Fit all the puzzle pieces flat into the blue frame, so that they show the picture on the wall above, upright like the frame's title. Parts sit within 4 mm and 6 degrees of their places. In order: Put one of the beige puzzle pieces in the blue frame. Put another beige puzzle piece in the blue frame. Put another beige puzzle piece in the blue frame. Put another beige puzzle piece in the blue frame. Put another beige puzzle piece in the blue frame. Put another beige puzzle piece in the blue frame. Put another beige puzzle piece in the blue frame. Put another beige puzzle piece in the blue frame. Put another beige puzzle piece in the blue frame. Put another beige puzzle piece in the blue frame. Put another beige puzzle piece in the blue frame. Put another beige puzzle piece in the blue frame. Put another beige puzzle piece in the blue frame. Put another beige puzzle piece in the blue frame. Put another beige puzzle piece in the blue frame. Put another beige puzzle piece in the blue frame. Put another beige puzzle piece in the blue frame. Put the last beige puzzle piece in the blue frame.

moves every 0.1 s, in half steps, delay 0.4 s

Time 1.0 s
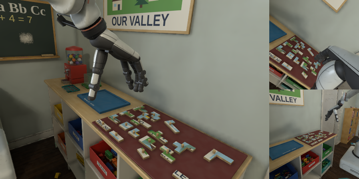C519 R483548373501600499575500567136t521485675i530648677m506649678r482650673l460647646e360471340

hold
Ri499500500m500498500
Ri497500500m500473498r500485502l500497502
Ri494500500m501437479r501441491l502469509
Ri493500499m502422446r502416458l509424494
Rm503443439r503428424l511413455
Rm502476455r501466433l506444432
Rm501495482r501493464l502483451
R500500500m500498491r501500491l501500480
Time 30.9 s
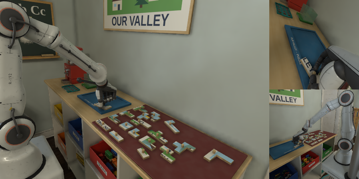C519 R454617482501600500515500599007t524546654i525587655m509561605r486557593l470555584e401499379

Ri501495500
Rt500505500i501494500
Rt500498500i501495500
Ri500495500
Ri500494500
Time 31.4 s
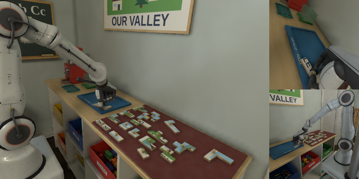C519 R454616482501600500515500599006t524547655i525588657m509561605r486557593l470555584e400499378

Rt500500499i500499500
Rt500503499i500498499m500501499r500500499
Rt501506498i501497497m500500496r500501496l500501497
Rt501507498i501495497m500499495r500500496l501501496
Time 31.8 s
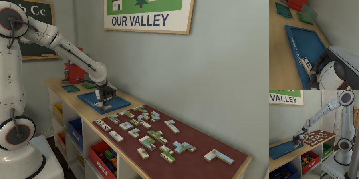C519 R454616482501600500515500599001t524549655i526581657m509561605r486557593l470555584e400499378

Rm500500495r500500496
Ri501494497m500500495r500500496l501501496
Rm500500495r500500496
Rm500500496r500501496l500501497
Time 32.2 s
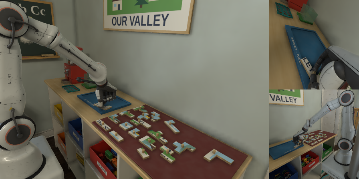C519 R454616482501600500515500599000t524550654i526579656m509562603r486557591l470556583e400499378

Ri501495498m500500496r500501496l500501497
Rm500500496r499501496l500501497
Rm500500496r499501496l500501497
hold
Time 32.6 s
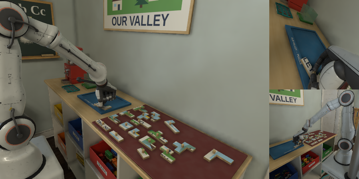C519 R454616482501600500515500599000t525550654i526579656m509561596r486557586l470557578e400499378

Rm500502498r500502498l500501497
R500494498
R500488498
R500480498m500501499r499502499
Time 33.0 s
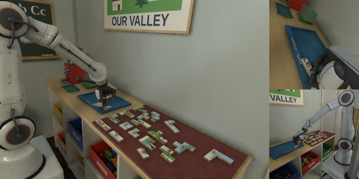C519 R454616482501600500515500599000t525550654i526579657m509562592r486558582l469559574e400499378

R500472500
R500468500
R498468502500504500500
R497474507502512500500
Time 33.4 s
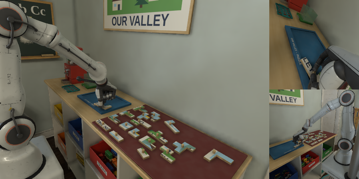C519 R454615482501600500515500599000t525550654i526579657m509563590r486560580l469560572e400499378

R496486509502518502500
R495504507502516502500
R497518505502512500500
R498530502502508500500
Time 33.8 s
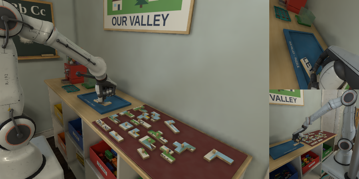C519 R454608483501600500519500598000t525550654i526579657m509564589r485561580l469560572e397498374

R500536500
R500526498
hold
R500498498
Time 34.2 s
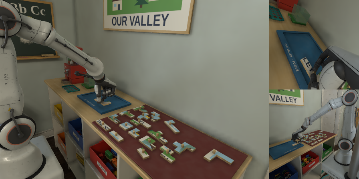C519 R453610484500600501528499596000t525550654i526579657m509564589r485561580l469560572e397498374

hold
hold
R502500498
R502502498502500500500
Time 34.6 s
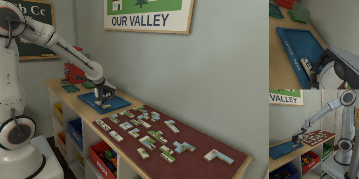C519 R453615484500600502529498596000t525550654i526579657m509564589r485561580l469560572e399499376

R502508498
R500512498
R499512496
R498510492
R500504490
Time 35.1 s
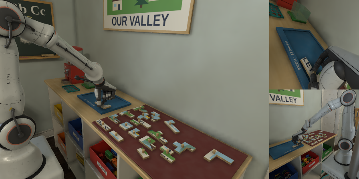C519 R453615484501600503529497596000t525550654i526579657m509564589r485561580l469560572e399499377

R500500492
R501500494
R499502496
hold
